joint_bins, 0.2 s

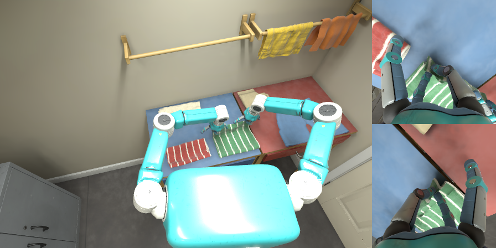R joints 92 57 -99 96 90 -58 -130, 531 -237 870, 20 6 -98, -97 -14 -20, 0, tips 0 -5 124, 75 0 122, 0 7 123, -76 0 122. L joints 91 13 -83 75 79 -81 -90, 480 -36 867, 19 5 -98, 97 14 19, 0, tips 0 2 123, 76 0 122, 0 -9 123, -75 0 122. Torso joints 407. Base. Camera -137 114 1868, 56 1 -83, -5 -100 -5

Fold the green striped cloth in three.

129 129 128 130 126 128 131 0 128 128 128 128 128 128 128 128 128 128 128 128 128 128 128 130 128 128 129 0 128 128 128 128 128 128 128 128 128 128 128 128 128 128 128 128
